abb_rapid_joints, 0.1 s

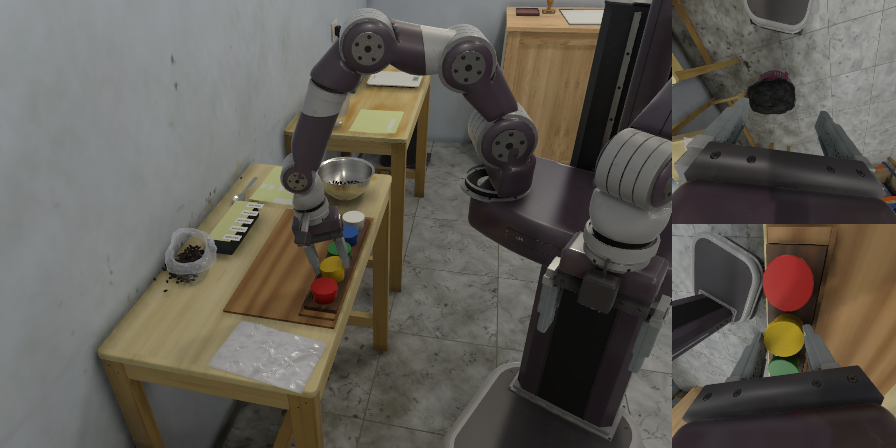R joints 52 31 35 93 0 35 90, 260 -441 57, -14 18 -97, 61 -76 -23, 52. L joints -16 3 25 96 0 56 16, 404 90 280, 0 0 -100, 0 100 0, 94. Torso joints 620. Base. Camera 934 162 755, -63 -55 -55, -63 77 -4
T_ROB_R: MoveAbsJ [51.6,30.6,34.9,92.8,0.1,34.8,89.7], vmax, fine, tool0;
T_ROB_R: g_MoveTo 52.0;
T_ROB_L: MoveAbsJ [-15.9,2.9,25.0,96.0,0.0,56.2,16.0], vmax, fine, tool0;
T_ROB_L: g_MoveTo 94.0;
Set_torso [620.3];
Set_base [0.0,0.0,0.0];

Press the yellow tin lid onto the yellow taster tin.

T_ROB_R: MoveAbsJ [51.7,25.0,39.1,98.6,0.4,22.2,89.4], vmax, fine, tool0;
T_ROB_R: g_MoveTo 42.0;
T_ROB_L: MoveAbsJ [-16.0,3.0,25.0,95.9,0.0,56.2,16.0], vmax, fine, tool0;
Set_base [-0.1,-0.2,0.0];
